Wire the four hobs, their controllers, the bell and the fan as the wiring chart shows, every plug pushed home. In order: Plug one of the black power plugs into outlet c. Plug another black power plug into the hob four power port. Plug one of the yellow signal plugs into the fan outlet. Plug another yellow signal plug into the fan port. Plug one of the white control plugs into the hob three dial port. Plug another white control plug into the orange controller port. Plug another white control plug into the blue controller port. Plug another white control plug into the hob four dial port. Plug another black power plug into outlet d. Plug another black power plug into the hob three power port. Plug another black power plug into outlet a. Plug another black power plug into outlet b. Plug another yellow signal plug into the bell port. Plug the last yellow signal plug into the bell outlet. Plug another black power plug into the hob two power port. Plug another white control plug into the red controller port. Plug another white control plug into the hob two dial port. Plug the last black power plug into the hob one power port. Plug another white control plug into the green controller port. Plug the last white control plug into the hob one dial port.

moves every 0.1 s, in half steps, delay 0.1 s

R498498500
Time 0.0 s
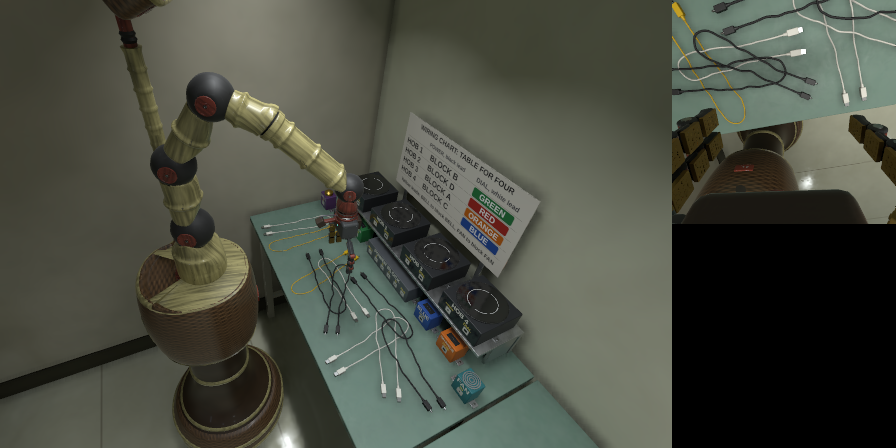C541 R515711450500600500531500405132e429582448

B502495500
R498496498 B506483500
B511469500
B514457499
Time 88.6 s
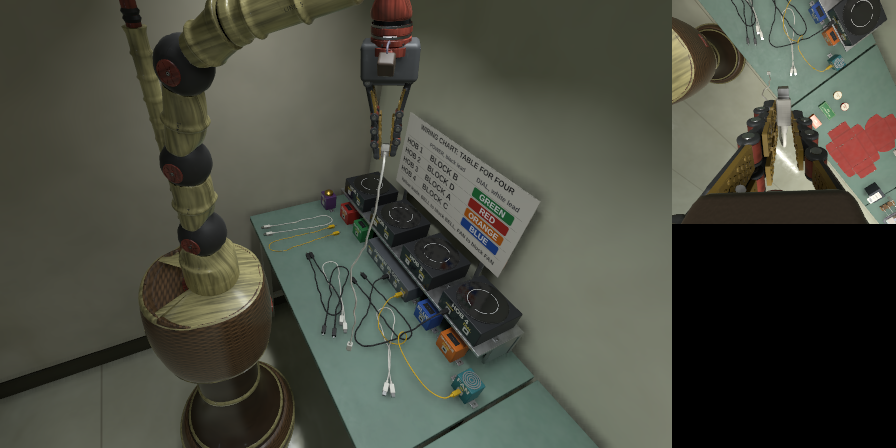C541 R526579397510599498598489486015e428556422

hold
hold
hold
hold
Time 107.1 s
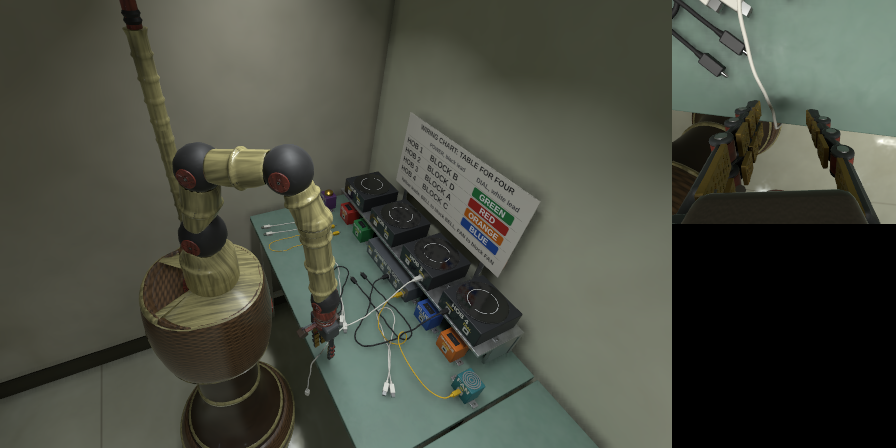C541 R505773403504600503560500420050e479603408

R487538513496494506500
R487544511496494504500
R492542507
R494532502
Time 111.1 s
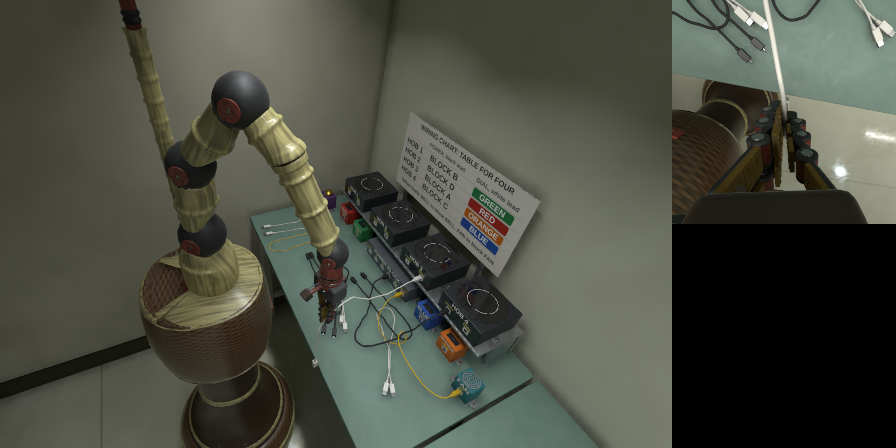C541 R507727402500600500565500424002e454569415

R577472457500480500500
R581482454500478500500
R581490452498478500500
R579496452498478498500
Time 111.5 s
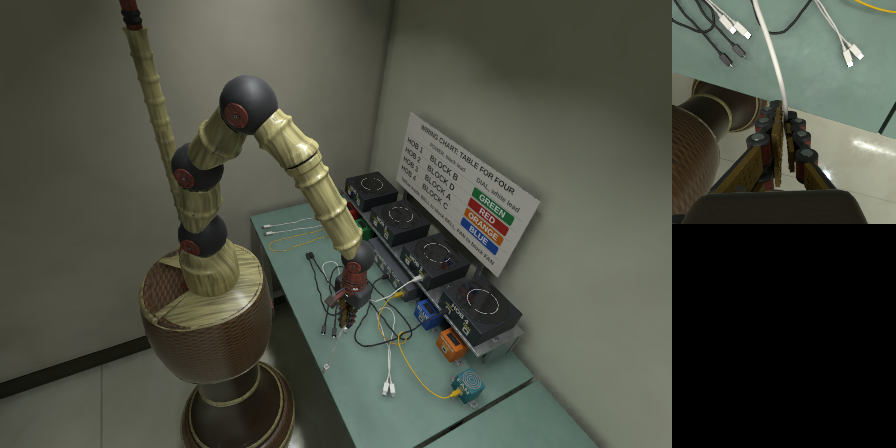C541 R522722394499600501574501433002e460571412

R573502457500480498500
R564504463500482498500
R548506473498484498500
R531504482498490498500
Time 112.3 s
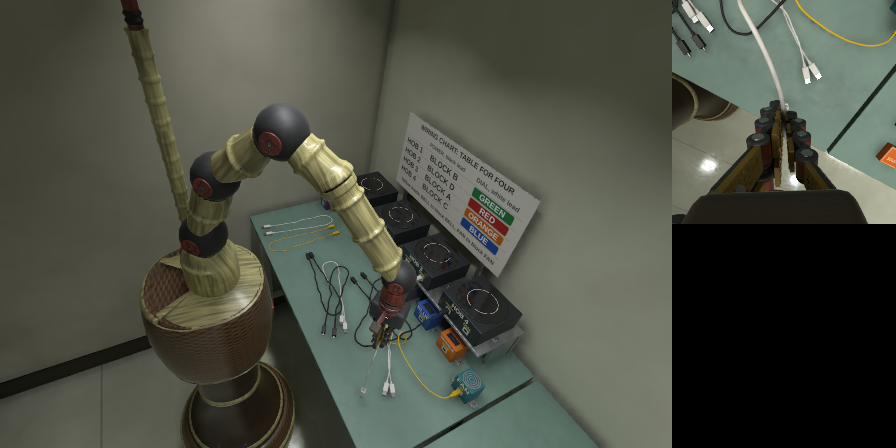C541 R543724382499600500586501449002e474579405

hold
hold
hold
R498496500
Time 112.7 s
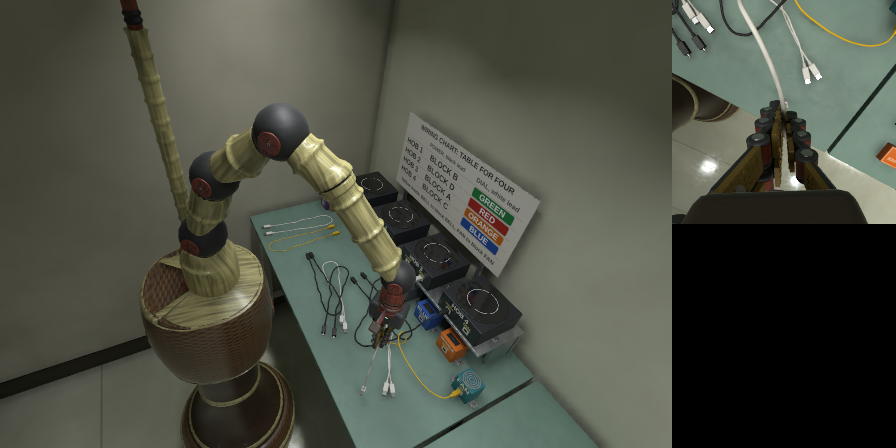C541 R543724382500600500586500449002e474579405

hold
hold
hold
hold
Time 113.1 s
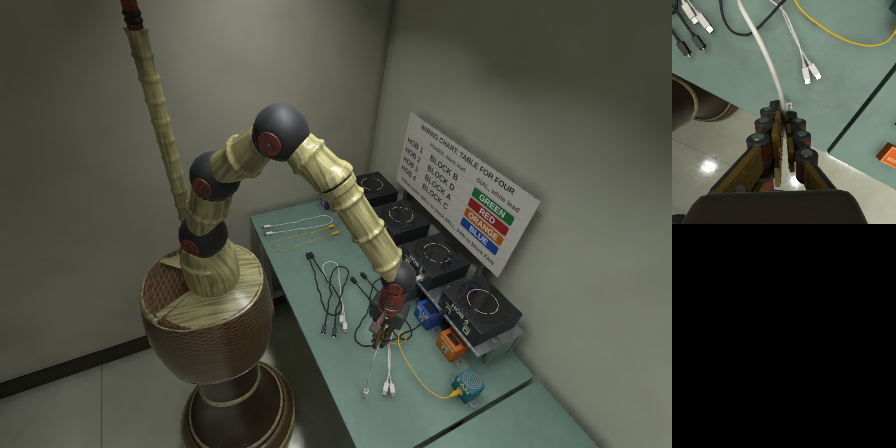C541 R543724382500600500586500449002e474579405

hold
hold
hold
hold
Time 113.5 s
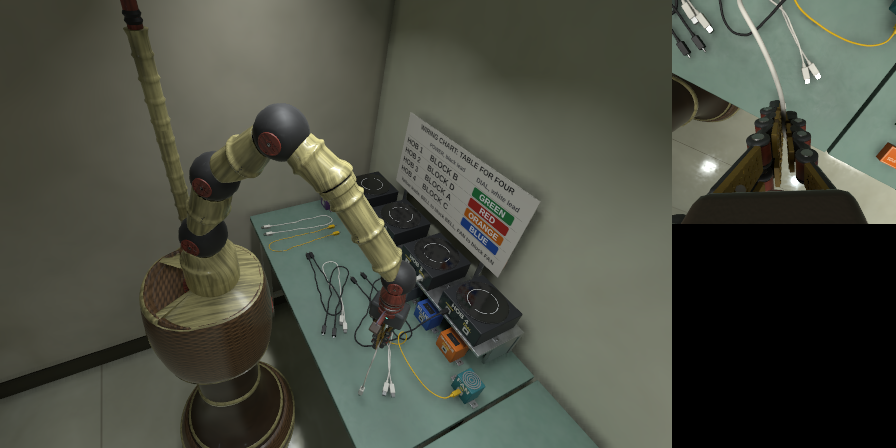C541 R543724382500600500586500449002e474579405

hold
hold
hold
hold
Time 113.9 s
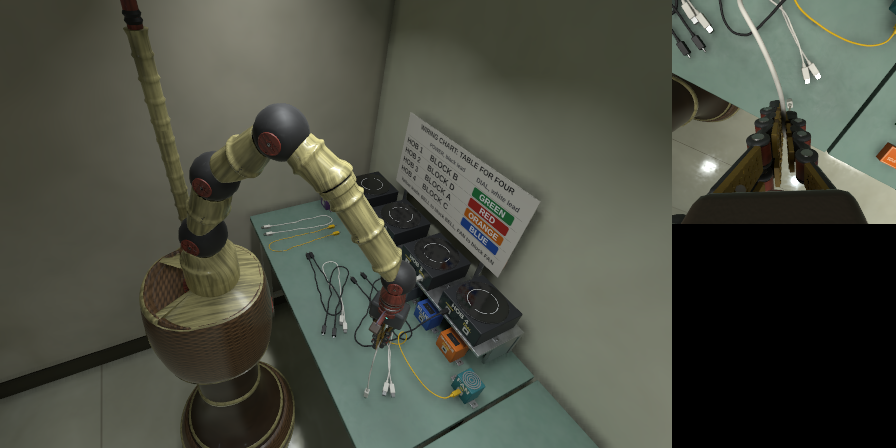C541 R543724382500600500586500449002e474579405

hold
hold
hold
hold
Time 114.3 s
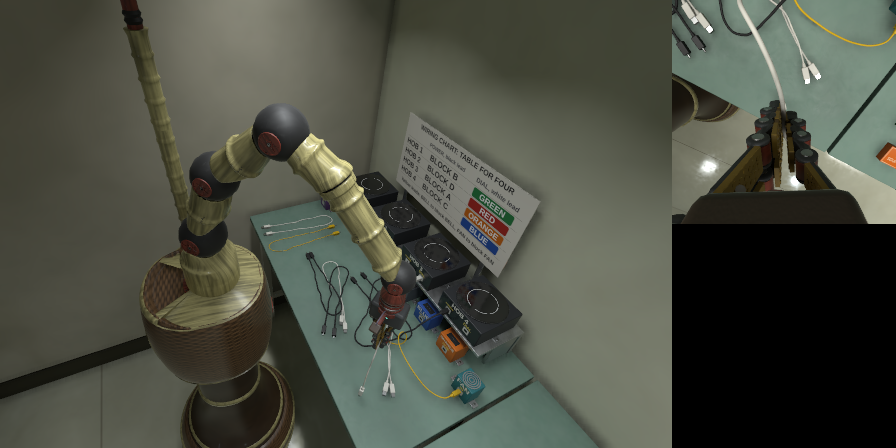C541 R543724382500600500586500449002e474579405

hold
hold
hold
hold
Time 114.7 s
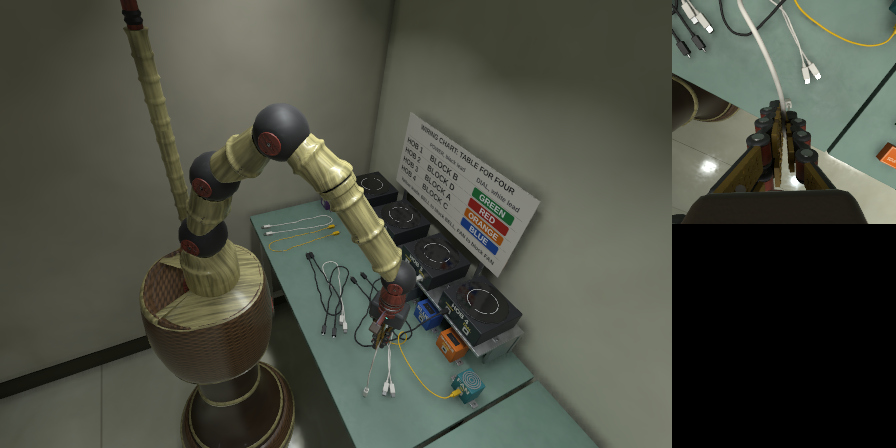C541 R543724382500600500586500449002e474579405

hold
hold
hold
hold
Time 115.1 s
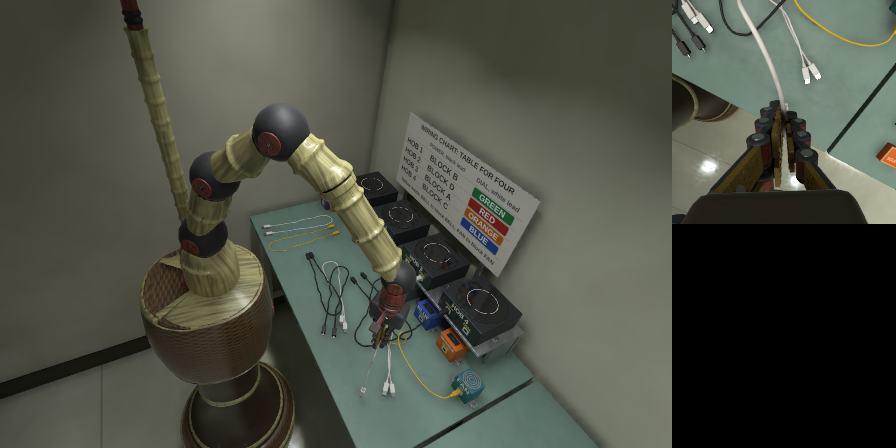C541 R543724382500600500586500449002e474579405

hold
hold
hold
hold
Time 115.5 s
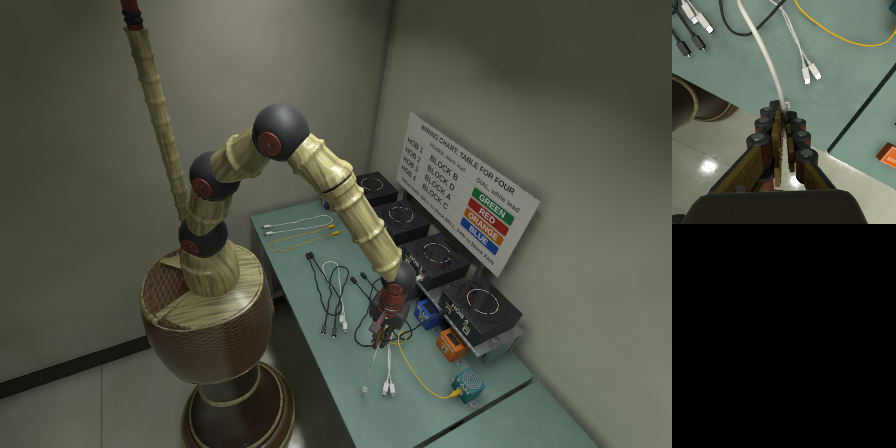C541 R543724382500600500586500449002e474579405

hold
hold
hold
hold
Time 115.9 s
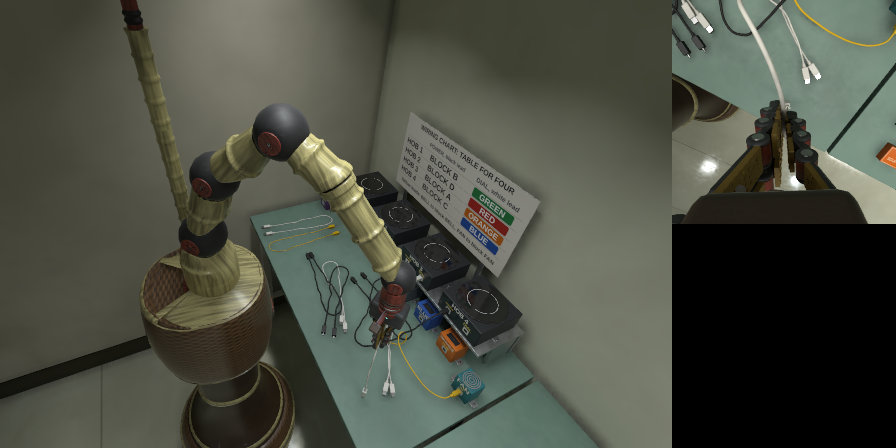C541 R543724382500600500586500449002e474579405

hold
hold
hold
hold
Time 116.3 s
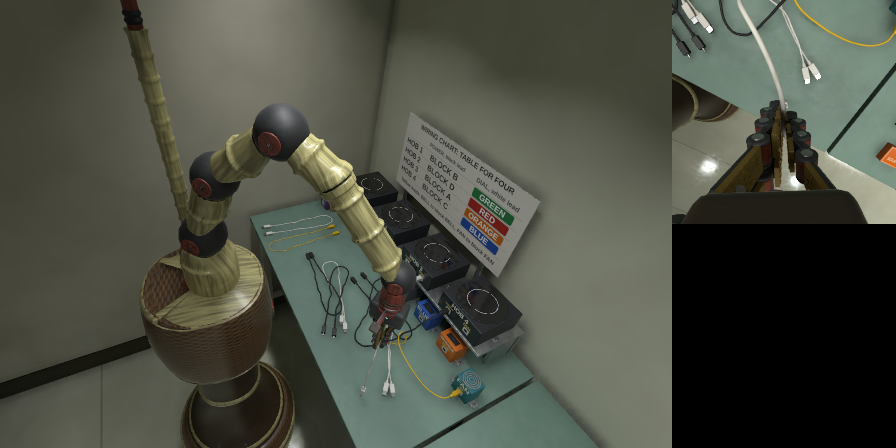C541 R543724382500600500586500449002e474579405

hold
hold
hold
hold
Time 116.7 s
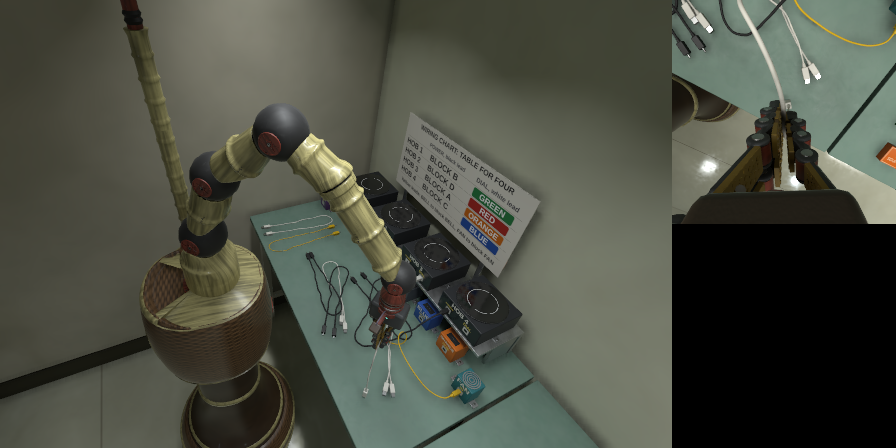C541 R543724382500600500586500449002e474579405

hold
hold
hold
hold
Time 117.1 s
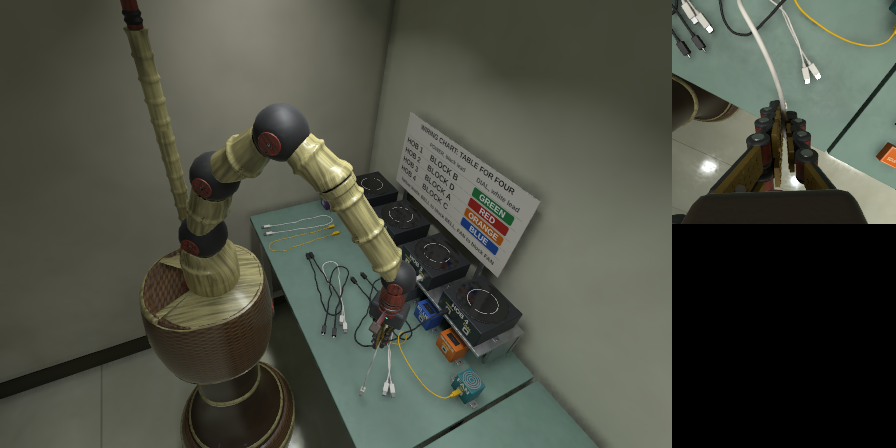C541 R543724382500600500586500449002e474579405

hold
hold
hold
hold
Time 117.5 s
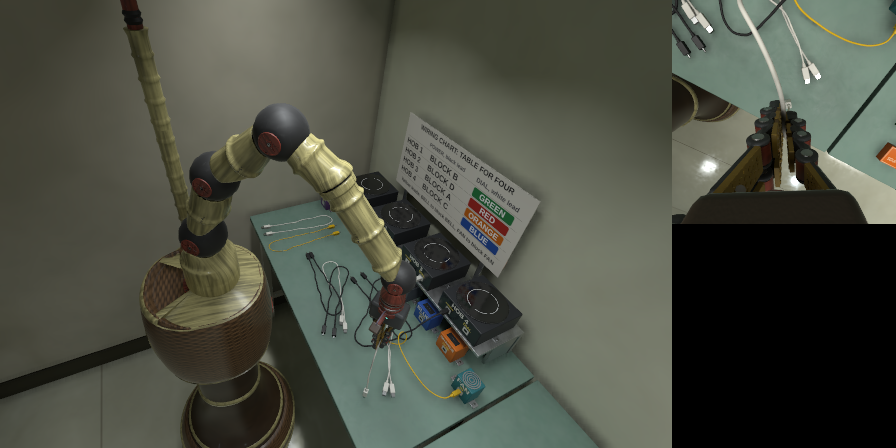C541 R543724382500600500586500449002e474579405

hold
hold
hold
hold
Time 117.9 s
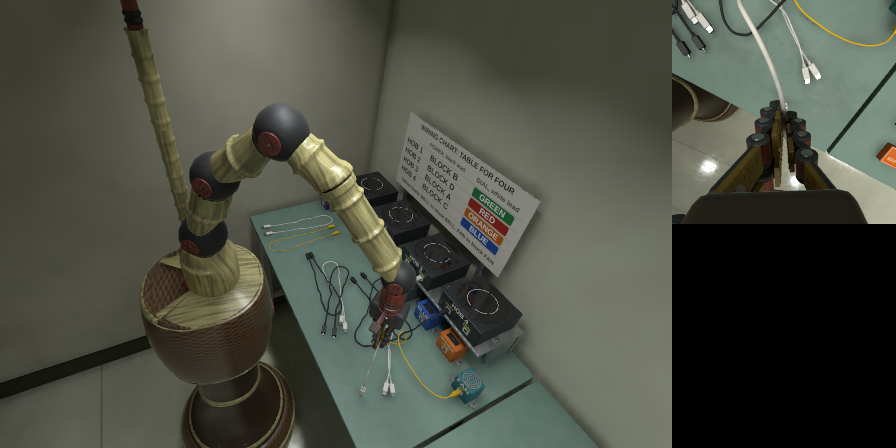C541 R543724382500600500586500449002e474579405

hold
hold
hold
hold
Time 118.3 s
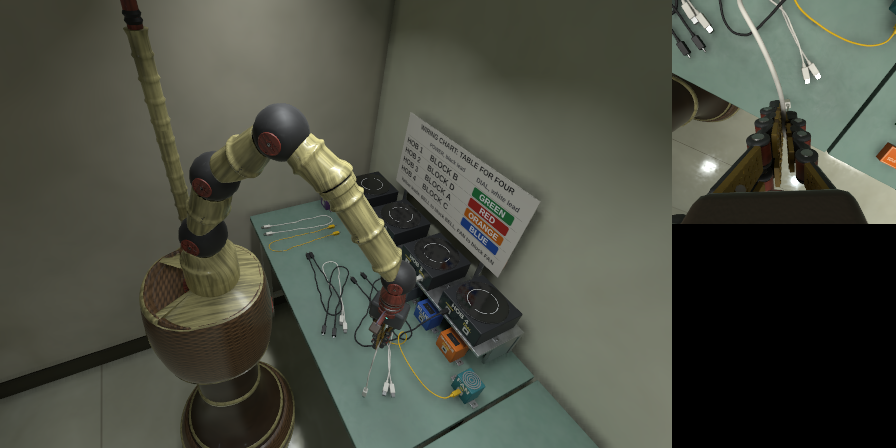C541 R543724382500600500586500449002e474579405

hold
hold
hold
hold
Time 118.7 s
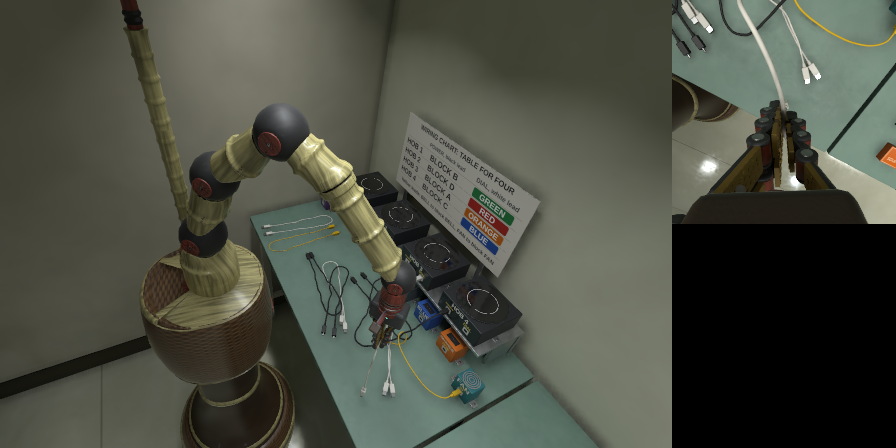C541 R543724382500600500586500449002e474579405

hold
hold
hold
hold
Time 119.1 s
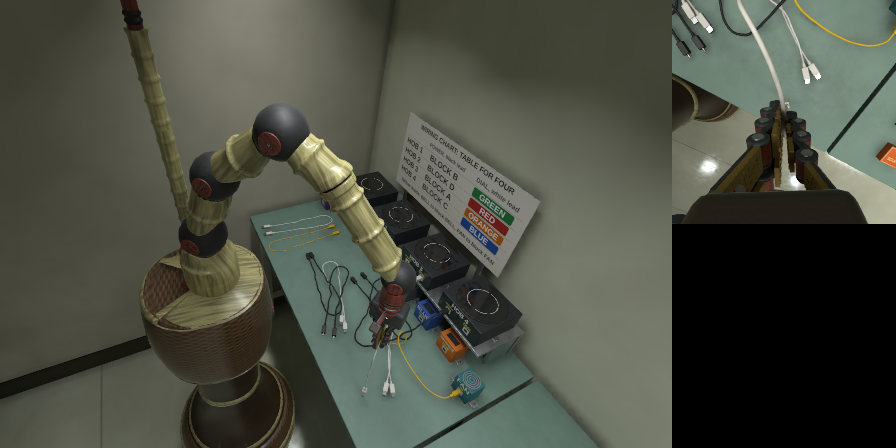C541 R543724382500600500586500449002e474579405

hold
hold
hold
hold
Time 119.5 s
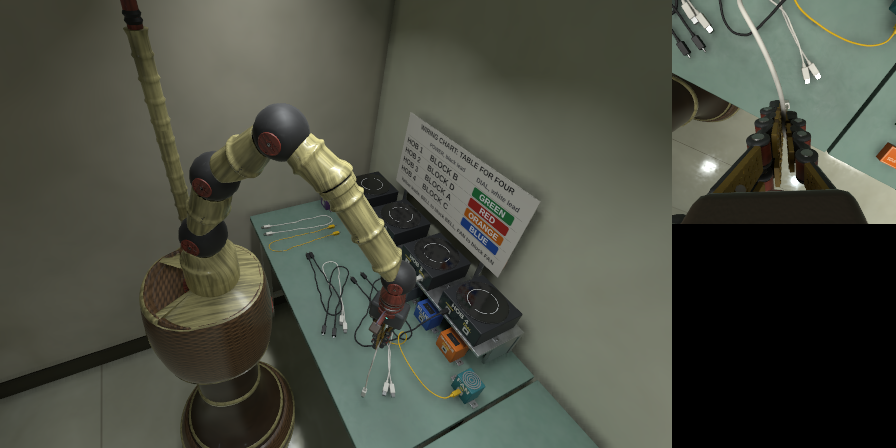C541 R543724382500600500586500449002e474579405

hold
hold
hold
hold
